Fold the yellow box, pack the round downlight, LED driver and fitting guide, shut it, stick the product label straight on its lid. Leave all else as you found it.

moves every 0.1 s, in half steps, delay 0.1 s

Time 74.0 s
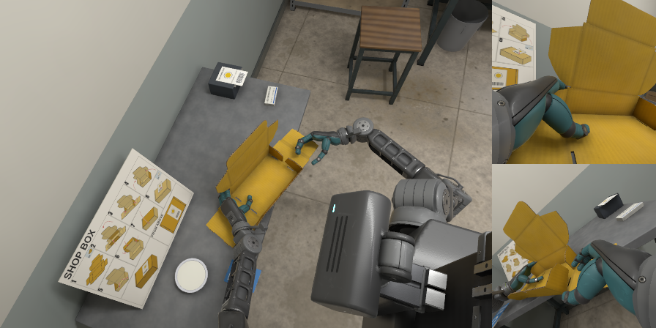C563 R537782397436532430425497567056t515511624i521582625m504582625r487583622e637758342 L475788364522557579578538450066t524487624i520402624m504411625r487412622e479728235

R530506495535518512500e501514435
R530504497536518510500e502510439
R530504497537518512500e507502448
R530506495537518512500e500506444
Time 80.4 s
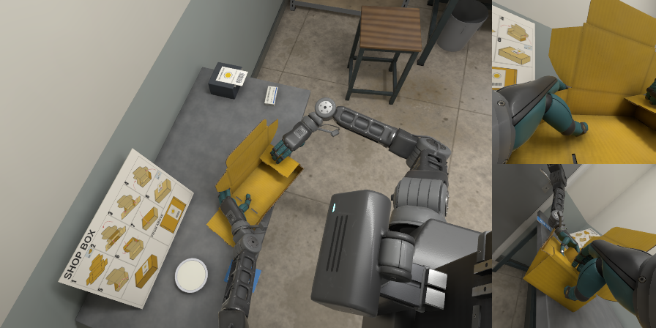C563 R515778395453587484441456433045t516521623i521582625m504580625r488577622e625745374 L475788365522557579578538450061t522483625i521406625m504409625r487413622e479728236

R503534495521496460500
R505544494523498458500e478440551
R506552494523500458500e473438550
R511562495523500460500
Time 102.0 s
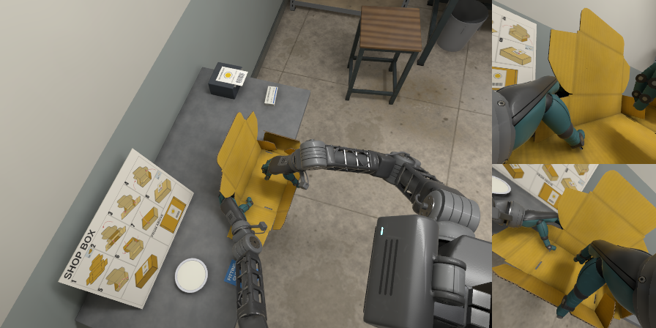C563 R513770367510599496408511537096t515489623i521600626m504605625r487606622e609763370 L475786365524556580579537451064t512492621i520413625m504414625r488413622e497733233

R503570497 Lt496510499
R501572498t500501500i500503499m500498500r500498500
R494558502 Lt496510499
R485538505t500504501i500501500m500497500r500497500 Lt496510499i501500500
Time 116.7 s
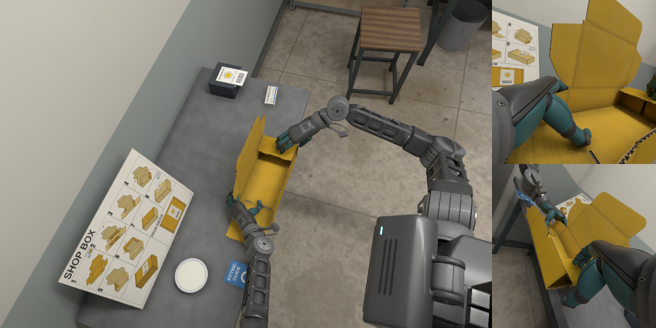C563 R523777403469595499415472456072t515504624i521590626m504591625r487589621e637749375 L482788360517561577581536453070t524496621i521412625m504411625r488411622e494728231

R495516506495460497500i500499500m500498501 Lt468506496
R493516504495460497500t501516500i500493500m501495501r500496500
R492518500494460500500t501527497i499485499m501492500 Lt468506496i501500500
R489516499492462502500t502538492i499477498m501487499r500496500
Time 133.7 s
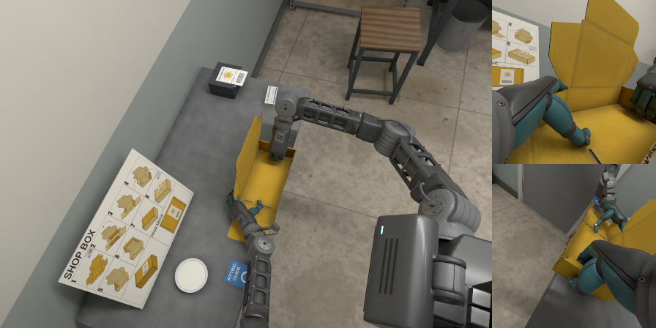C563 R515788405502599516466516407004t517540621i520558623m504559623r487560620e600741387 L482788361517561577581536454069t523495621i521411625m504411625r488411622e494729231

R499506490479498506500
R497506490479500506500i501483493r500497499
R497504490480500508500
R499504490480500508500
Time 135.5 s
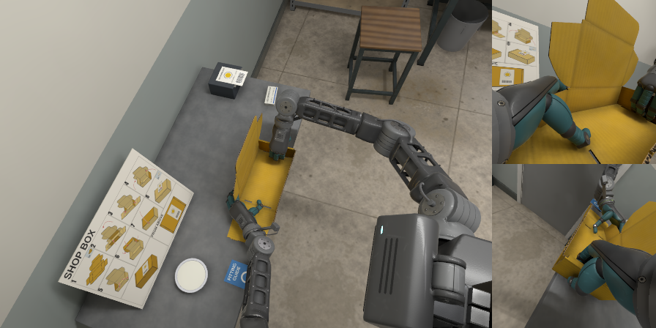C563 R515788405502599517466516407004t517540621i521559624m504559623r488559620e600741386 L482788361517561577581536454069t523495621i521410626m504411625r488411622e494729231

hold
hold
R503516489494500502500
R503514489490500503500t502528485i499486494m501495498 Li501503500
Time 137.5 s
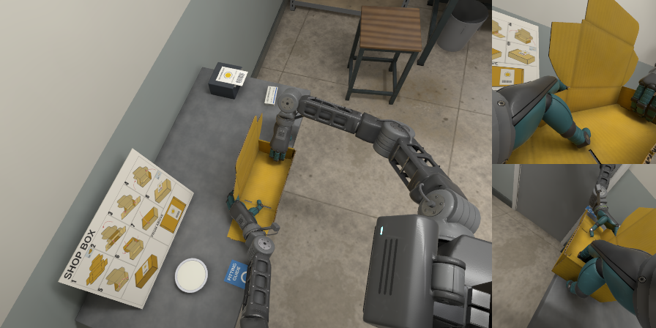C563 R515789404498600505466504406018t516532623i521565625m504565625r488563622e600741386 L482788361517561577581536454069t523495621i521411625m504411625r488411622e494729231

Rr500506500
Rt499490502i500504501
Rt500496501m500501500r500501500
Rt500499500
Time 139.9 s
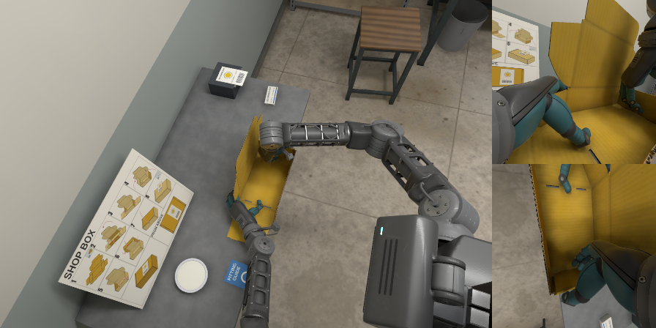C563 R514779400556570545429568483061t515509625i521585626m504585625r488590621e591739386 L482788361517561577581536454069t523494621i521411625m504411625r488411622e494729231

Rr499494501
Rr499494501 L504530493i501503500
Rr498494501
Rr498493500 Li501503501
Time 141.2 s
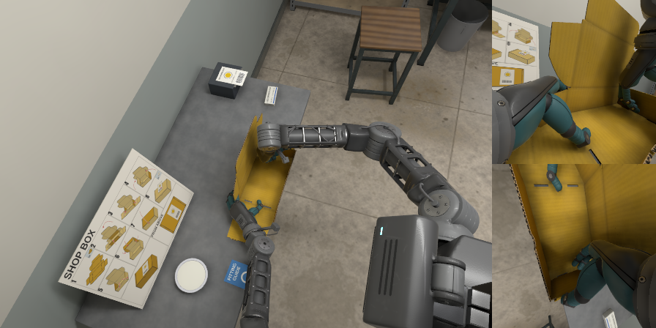C563 R513780400558570543427567489064t515506624i521585626m504585625r488584621e590740385 L482788361517561577581536454068t524494621i521411625m504411625r488411622e494729231

R512524507t500510500i500496500m500498500r499496500
R514528506r499498501 Li501503501
R515526508
R514524506t503514501m500499500
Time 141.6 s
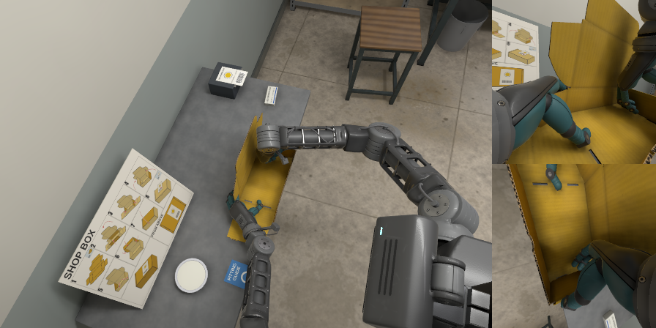C563 R512781400558569543427567489066t512502624i521582626m504584625r489581620e590741385 L482788361517561577581536454069t524494621i521411625m504411625r488411622e494729231

Rt504516501i500499500
Rt505517501i500498500m500499500
Rt505519501m500499500
Rt505520500i500498499m500498499 Li500504500
Rt505521500i500498499
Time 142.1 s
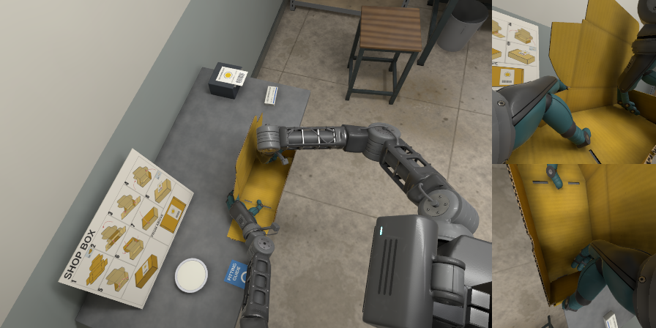C563 R513782400558569543427568489064t510501624i521579625m504582625r490581621e590741385 L482788361517561577581536454069t524495621i521411625m504411625r488411622e494729231

R514516506t505519501i500499500m500499500
R514510506t505516501i500502501m500501501
R514502504t505513501i500504501m500502501 Li501503500
R514494504t505510501i500504500m500502500
R511492503501504498500r499497500
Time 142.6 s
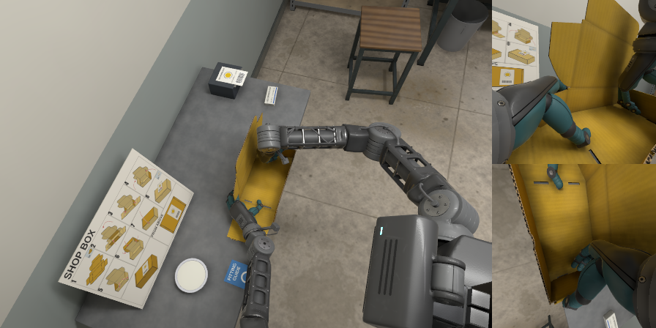C563 R513781400558569543427568489063t511504624i521581626m504583625r490585622e590741385 L482788361517561577581536454068t524495621i521411625m504411625r488411622e494729231

R506494500507508496500t504505501i500502500m500501500r498496500 Li501502501
R503500495513510494500t504502500i500503500m500502500r498497500
R502502491517512493500t503500500i500503500m500502500r498498500
R502504491515512493500
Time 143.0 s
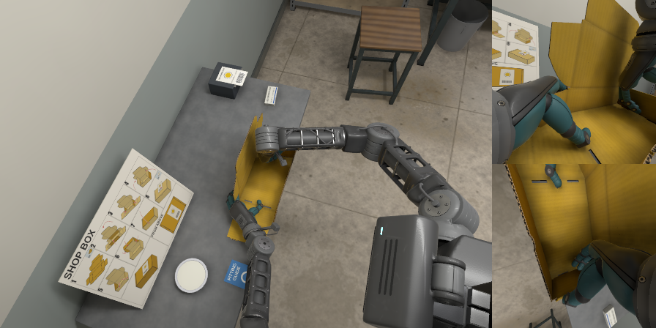C563 R513780400562565544429570495062t513507625i521584626m504585625r490588622e588741385 L482788361517561577581536454069t523494621i521410626m504411625r488411622e494729231

R505504494511508495500t502500500r498497500
Rt501500500r498496500 Li501504500
R506502500r497496500
Rr497495500
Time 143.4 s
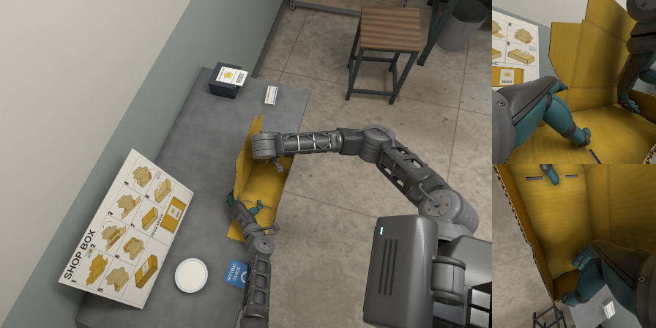C563 R513780399565561545431572502063t515508625i521585626m504586625r489590621e586741384 L482788361517561577581536454069t523494621i521411625m504411625r488411622e494729231

Rr497494500
R506502505498500501500r497494500
R506506506496498501500r497493500
R507510508496496501500
R509514508r497494500
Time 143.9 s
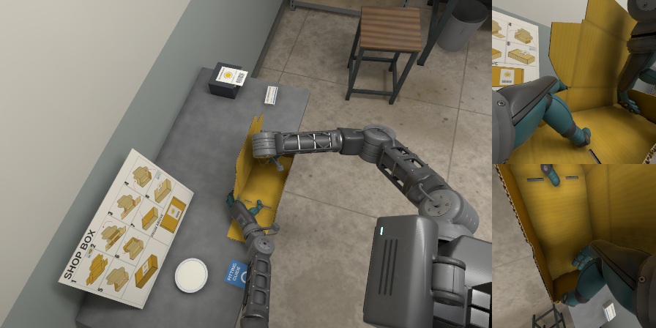C563 R513780399564562545430572500063t515508625i521585626m504586625r488587621e586741384 L482788361517561577581536454069t524494621i521411625m504411625r488411622e494729231

R508516506
R510520505t499500500
R512524507r498499501 Li500503501
R512526507t500504500r498502502
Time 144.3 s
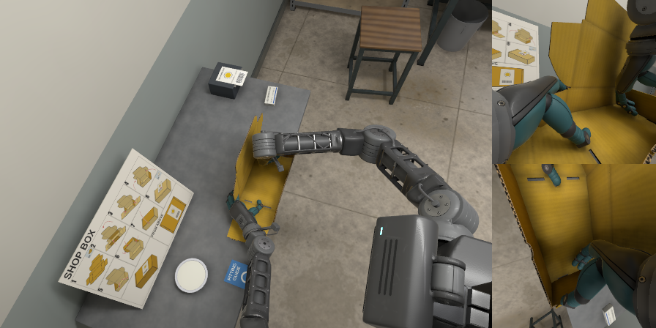C563 R512782399563563546430571499067t515504624i521585626m504586625r487581620e586742384 L482788361517561577581536454069t524494621i521411625m504411625r488411622e494729231

R515524508t501509500i500497500m500498500r500499501
Rt502512501i500497500r500500501
hold
R519518507 Li501503500
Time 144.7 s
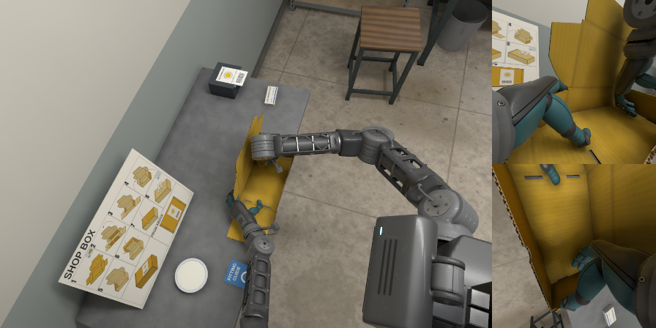C563 R512783399564562546430572500068t514500624i521583626m504584625r488580621e586742383 L482788361517561577581536454069t524495621i521411626m504411625r488411622e494729231

Ri500499500
Li501503500
hold
R519516507497500503500
R519514507495502510500
R519514509491502519500
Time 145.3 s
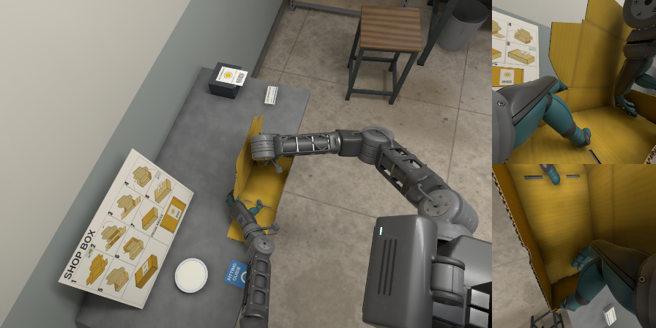C563 R512783399564562545430572500068t513500624i521582626m504584625r488581622e586742383 L482788361517561577581536454069t524495621i521411625m504411625r488411622e494729231

R517512509491502526500
R520514511489502526500t503514501
R522516510489502526500 Li501502500
R522520512489502526500t503515501i500499500r500505500
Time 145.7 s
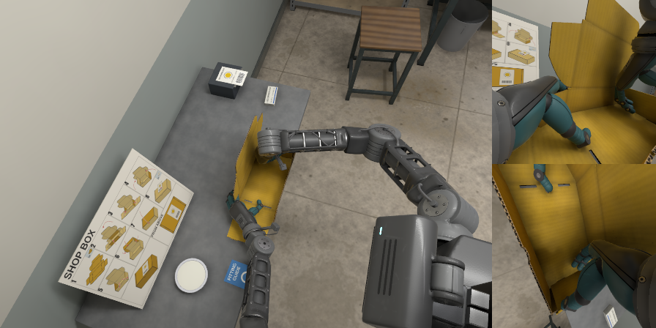C563 R511782399555572541421561499069t512499624i521582626m504584625r488581622e590742384 L482788361517561577581536454069t524495621i521411625m504411625r488411622e494729231

R524522511491500519500t503517501m500499500
R524526511t504518501i500498500 Li500501500
Rt504519501i500498500m500498500
Rt504520501i500497500
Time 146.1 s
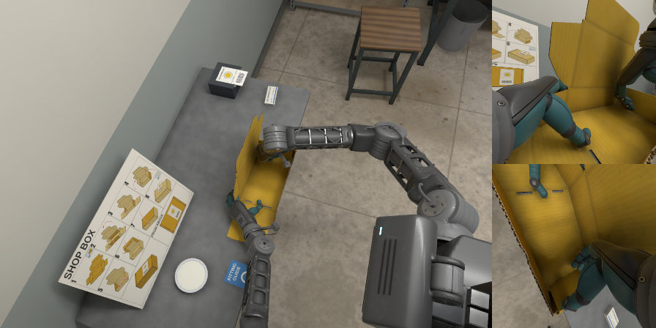C563 R511781399550578538416555499067t511500624i521580626m504583625r489585622e595741386 L482788361517561577581536454069t524495621i521411625m504411625r488411622e494729231

Rt504522500
Rt504521500
Rt504516501i500502500m500501500
Rt504515501i500504500m500502500
R524526510498496499500t504514501
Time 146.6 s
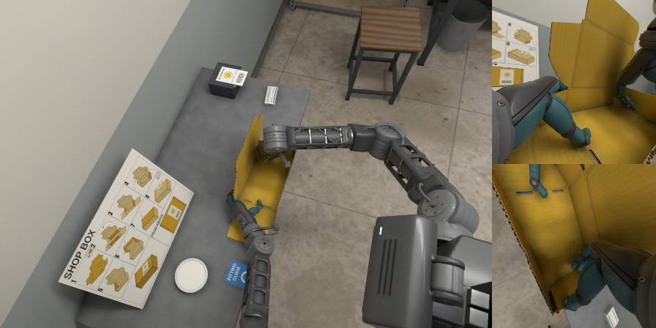C563 R511781399550577538416555499064t511501624i521578626m504582625r489586622e595741386 L482788361517561577581536454069t524495621i521411625m504411625r488411622e494729231

R527518506498496488500t504511501i500504500m500502500
R526510503501494481500t503507501i500505500m500503500r499501500 Li501501501
R525500499501494477500t502503500i500505500m500503500r499500500
R529496493498502488500t502498500i500505500m500504500r499502500
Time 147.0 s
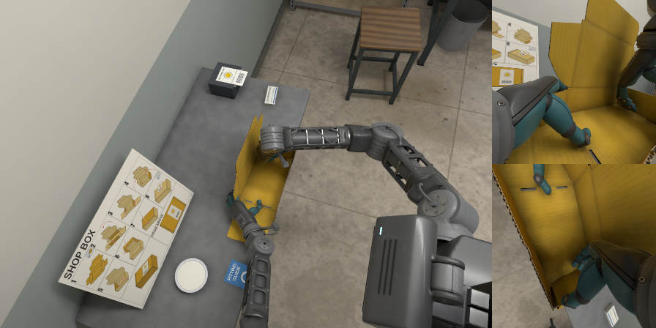C563 R512780399556572540422562499063t514506624i521584626m504585625r489588622e592741385 L482788361517561577581536454069t524495621i521411625m504411625r488411622e494729231

R534496488494514506500t501498500i500502500m500502500r499500500 Li501502500
R537502485491522517500t500497500i500503500m500503500r499501500
R535508485488524522500 Li501503500
R528512487489524526500r499499500
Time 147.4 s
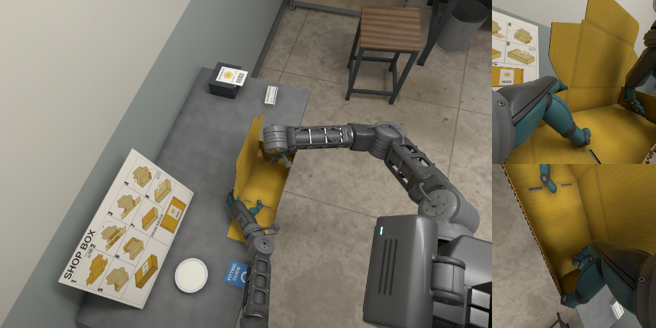C563 R518779397559573534422562502068t515505624i521588626m504588625r488591621e596741386 L482788361517561577581536454069t523494621i521410625m504411625r488411622e494729231

R522514491489522526500e566484511
R517516493489518526500r499498500
R510516497492514528500
R506516498494510527500r498497501
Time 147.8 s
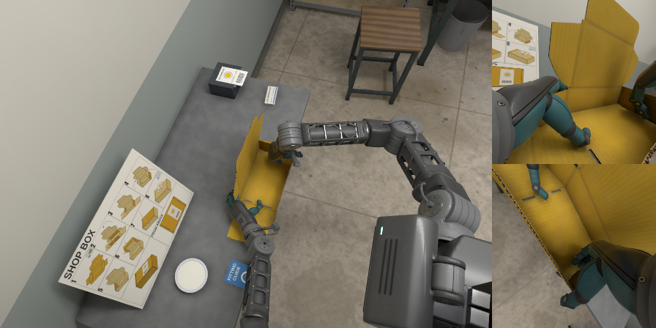C563 R521781395549585521413548511071t515504624i521590626m504590625r488592621e607738388 L482788361517561577581536454069t523494621i521410625m504411625r488411622e494729231

R504516499494508527500
R498512501494506521500
R492508502495504512500 Li501503501
R487504504497502505500r499501500
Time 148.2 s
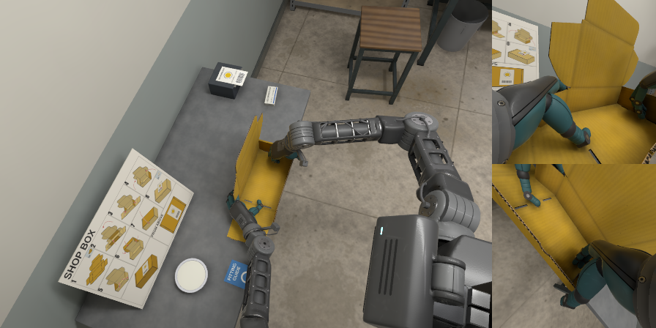C563 R520784395534593515406532514071t515504624i521590626m504590625r488588622e616735389 L482788361517561577581536454069t523494621i521410625m504411625r488411622e494729231

R483504507
R483504507499500502500r499503500 Li501504500
R483502507
R489504505r498504499 Li501504500
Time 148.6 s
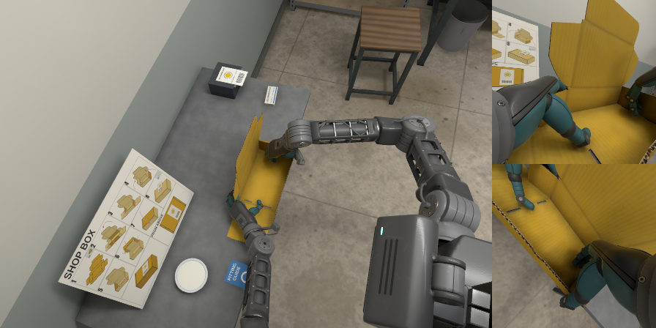C563 R517784396532594513406530515073t515502624i521590626m504590625r488588622e614737388 L482788361517561577581536454069t524494621i521410626m504411625r488411622e494729231

R495506504t499503500
R501510504t499504501
R504512505t499505501
R504514505t499506501
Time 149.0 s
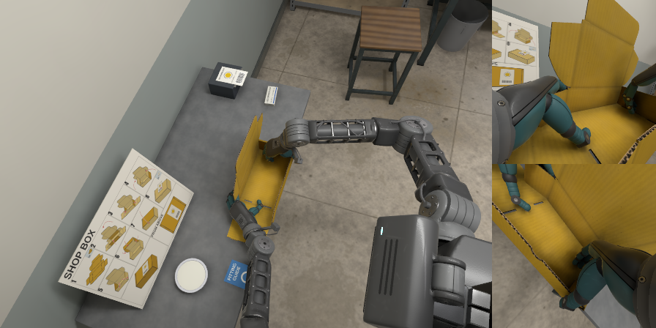C563 R515785397531594513406530515074t516500624i521590626m504590625r487590621e612738388 L482788361517561577581536454068t524494621i521411625m504411625r488411622e494729231

R504514507m500499500r499497501
R504514507t500513501i500496500m500497500r499495501
Rt500521501i500492500m500495500r499495501
Rt500525500i500490500m500495500
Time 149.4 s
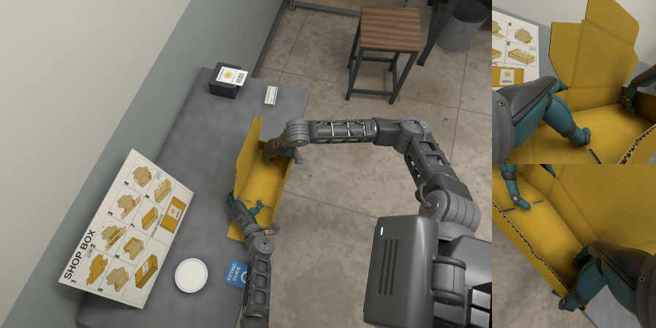C563 R515785397531594513405529514075t516498624i521589626m504589625r489589621e613738388 L482788361517561577581536454068t524494621i521411625m504411625r488411622e494729231

Rt499520501i500495500m500498500 Li500504501
Rt498513501i500501500m500501500
R501512504t498509501i500504500m500502500
R502512499498494501500t498508501i500505500m500503500r498497500
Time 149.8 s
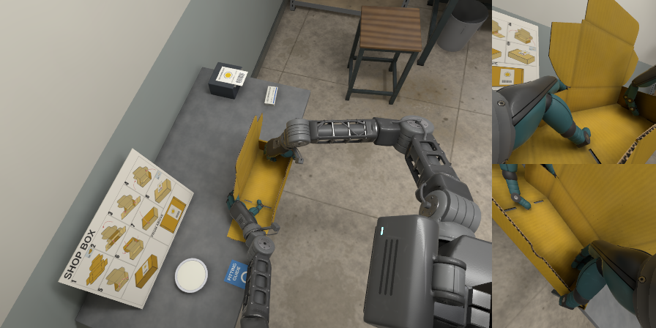C563 R515785397531594514405529514065t517503624i521581626m504585625r489590621e613738388 L482788361517561577581536454069t524494621i521410625m504411625r488411622e494729231

R504510493498486501500t498504501i500507500m500504500r498500500
R505508488498482501500t498502501i500507500m500505500r499503500
R502506487498482501500 Li501505500
R501504489498488501500t498502500r500503500
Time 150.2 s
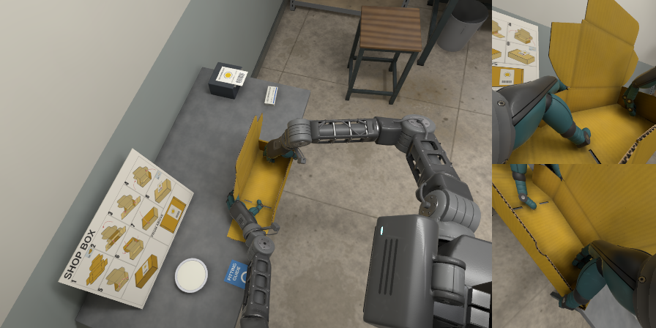C563 R515786397529594516404528507074t516500624i521589626m504589625r488590621e614737388 L482788361517561577581536454069t523495621i521410626m504411625r488411622e494729231

R502504493t499504500
Rt500506501i500498500m500498500r500495500
Rt500512501i500495500m500496500
Rt500513501i500494500
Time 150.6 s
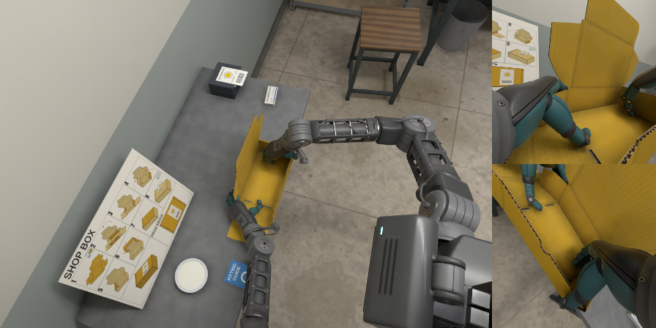C563 R515786396528595517404528502075t515501624i521591626m504591625r488592621e615737388 L482788361517561577581536454068t523495621i521411625m504411625r488411622e494729231

R501504498499504498500t500511501i500497500m500498500 Li501503501
R499504502499512498500t500505500i500501500m500501500r499500500
R498502507500520500500t500497500i500507500m500505500r499505500
R498500509500522500500t499496500i500507500m500506500
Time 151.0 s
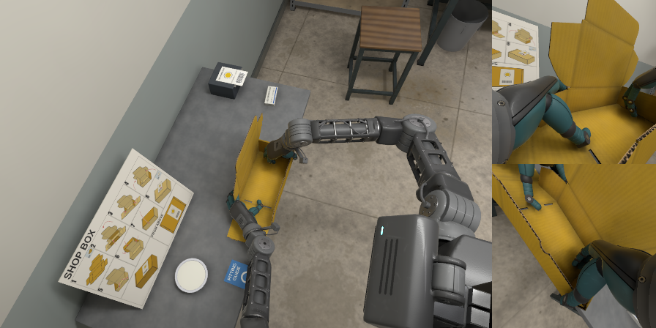C563 R516786396529594516404528505068t516504625i521586626m504588625r488588621e614737388 L482788361517561577581536454069t523494621i521410626m504411625r488411622e494729231

R500494506500516494500t499497500m500504500r499506500 Li501504500
R501486504500504485500r499505500
R502480501500496479500t499501500
R504476501501492477500r497503500
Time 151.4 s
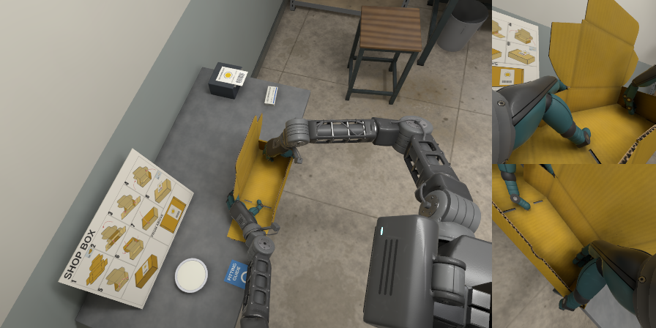C563 R516784397534593513406532515079t515499624i521593626m504593625r489593622e611738388 L482788361517561577581536454069t524494621i521411625m504411625r488411622e494729231

R504478501502492479500
R502478501501490481500t500501500r497499500
R497482505500490487500r497497500
R490488509500492494500r497496500
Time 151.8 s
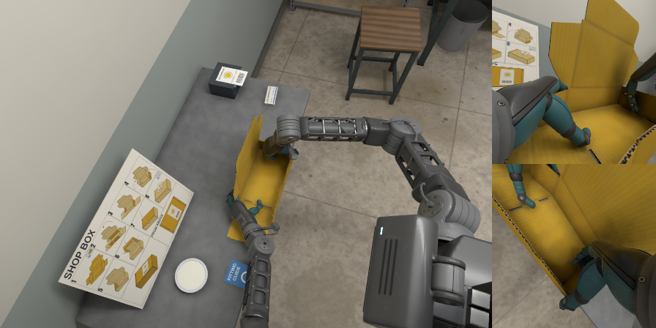C563 R516780398546588515411545509078t515500624i521593626m504593625r489598621e604739388 L482788361517561577581536454068t524494621i521411625m504411625r488411622e494729231

R486494510500494500500r497496501
R485498513499496504500r496497501
R487498512501496504500r496498500
hold
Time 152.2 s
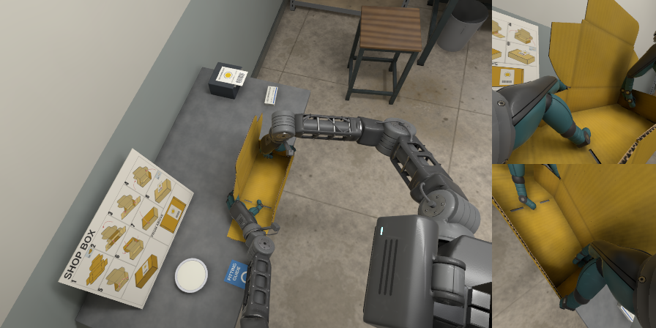C563 R513778399546587517412546504078t515500624i521593626m504593625r489593622e600739387 L482788361517561577581536454068t524494621i521411625m504411625r488411622e494729231

R500500506502500501500
R504500505r495501500
Rr495502500
R504502505
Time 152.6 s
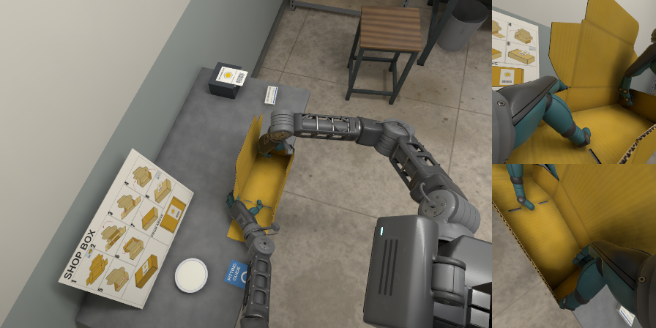C563 R512778400545587518411546503078t515500624i521593626m504593625r489592621e599739387 L482788361517561577581536454068t524494621i521411625m504411625r488411622e494729231

R500508506r494502500
R498516509
R498520507r494503501
R500522506 Li501504501
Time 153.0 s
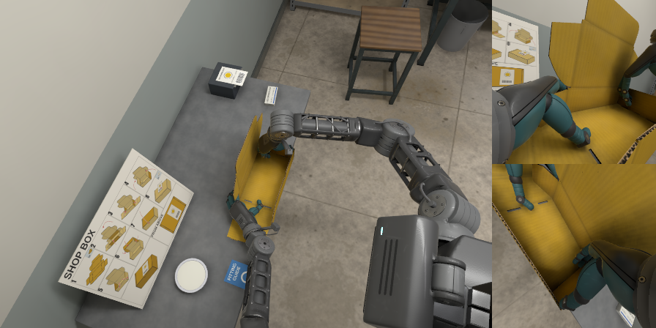C563 R511779400545588518411545503079t515499624i521593626m504593625r488592621e599740387 L482788361517561577581536454068t524494621i521411625m504411625r488411622e494729231

R502526506r494503501
R502530506t500507501
R503532503t500511502i500498500m500498500r499496500
R503534503t500521502i500494500m500496500r500496499
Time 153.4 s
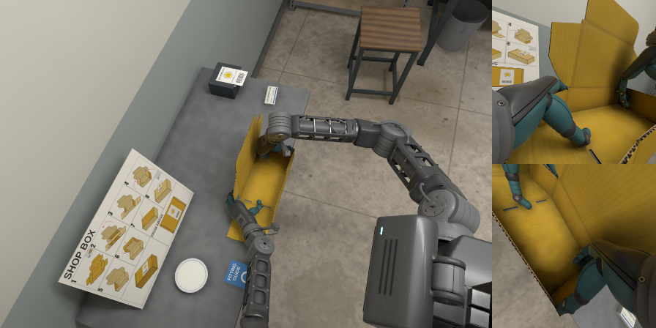C563 R510780400545587518411545503086t515492623i521593626m504593625r487593623e598740386 L482788361517561577581536454069t524495621i521410626m504411625r488411622e494729231

R506532505t500530502i500489501m500494500
Rt500525503i500495501m500497500
Rt499519503i500502500m500501500
R509528502t499517502i500506499
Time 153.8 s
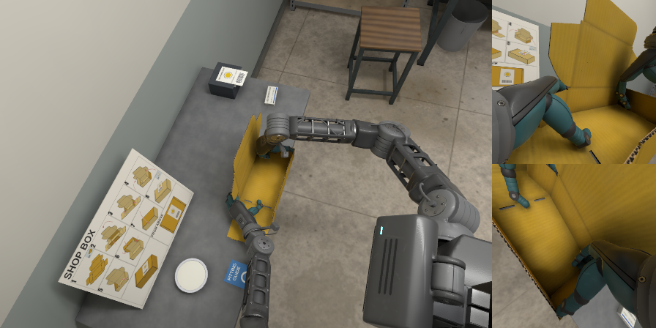C563 R509781400546587519411546505082t516489623i521584626m504588625r489589622e597741386 L481788361517561577581535454070t524496621i521410626m504411625r488411622e494729231

hold
Ri500502500 Li501505500
hold
R511520501
R514508498
